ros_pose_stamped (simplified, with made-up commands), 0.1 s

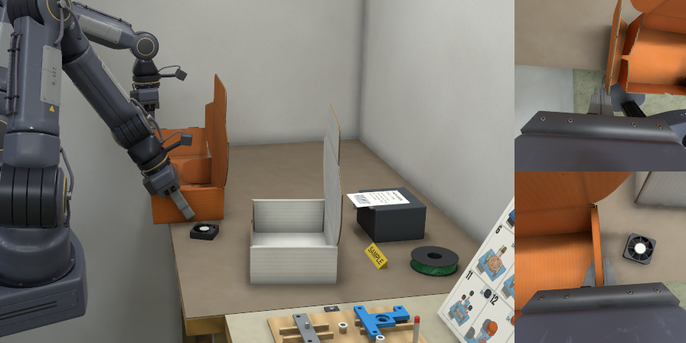R 419 -58 875, 47 -17 -87, -34 -94 0, 9. L 460 244 972, 2 -8 -100, -33 -94 7, 0. Base. Camera -162 -1395 1459, 47 82 -32, 87 -49 0
right_pose: {position: {x: 0.4186, y: -0.0583, z: 0.8753}, orientation: {x: 0.952, y: -0.165, z: 0.253, w: 0.046}}
right_gripper: {position: 0.0091}
left_pose: {position: {x: 0.4599, y: 0.2439, z: 0.9720}, orientation: {x: 0.985, y: -0.166, z: 0.016, w: 0.038}}
left_gripper: {position: 0.0000}
base: {forward: 0.0000, left: 0.0000, turn_left: 0.000}

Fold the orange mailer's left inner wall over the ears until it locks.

right_pose: {position: {x: 0.4192, y: -0.0563, z: 0.8728}, orientation: {x: 0.952, y: -0.161, z: 0.255, w: 0.043}}
right_gripper: {position: 0.0070}
left_pose: {position: {x: 0.4444, y: 0.2007, z: 0.9842}, orientation: {x: 0.986, y: -0.166, z: 0.000, w: 0.005}}
left_gripper: {position: 0.0200}
base: {forward: 0.0000, left: 0.0001, turn_left: 0.000}
